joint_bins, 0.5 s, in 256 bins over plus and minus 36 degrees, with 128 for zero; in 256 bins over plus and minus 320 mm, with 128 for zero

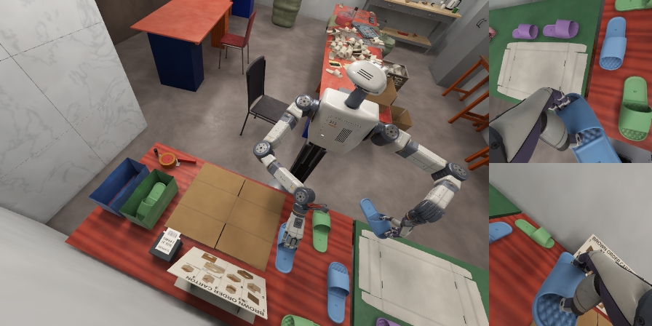R joints 63 19 -63 83 29 -71 48, 687 -38 253, 13 2 -99, 98 15 14, 54, tips 15 12 124, 21 82 125, 4 81 124, -12 85 121, -28 80 109. L joints 62 78 -61 111 81 -92 81, 433 379 272, -36 -41 -84, -55 -63 54, 53, tips 15 -15 124, 21 -84 126, 4 -81 125, -13 -85 122, -28 -80 109. Torso joints 791. Base. Camera 1015 -247 1141, -57 -14 -81, -39 91 11

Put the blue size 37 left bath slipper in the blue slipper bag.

128 128 128 128 128 128 128 102 128 128 128 128 128 128 128 127 128 128 128 128 128 128 128 128 129 128 128 128 128 128 100 128 128 128 128 128 128 128 128 128 128 128 128 128 128 128 128 130 70 125
